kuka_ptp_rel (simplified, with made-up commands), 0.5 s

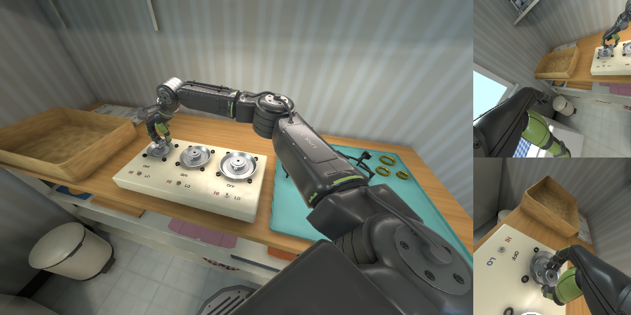R joints 95 19 -90 60 88 -58 10, 655 -56 992, -3 0 -100, 84 55 -2, 32, tips 15 23 124, 24 70 125, 6 70 125, -10 43 56, -22 42 51. L joints 27 122 18 102 122 -89 20, 305 389 1289, 0 0 -100, -100 0 0, 96, tips 15 12 123, 21 -106 124, 4 -106 125, -13 -107 122, -28 -104 102. Torso joints 387. Base. Head -32 43. Camera 93 -41 1361, 62 -38 -68, -52 -85 0

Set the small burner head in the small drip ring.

R: PTP_REL {A1 -1.46, A2 -8.33, A3 -0.21, A4 -12.89, A5 -1.64, A6 1.32, A7 1.08}
R: GRIP(17.6)
L: PTP_REL {A1 -0.01, A2 0.13, A3 0.10, A4 0.08, A5 0.10, A6 0.02, A7 0.12}
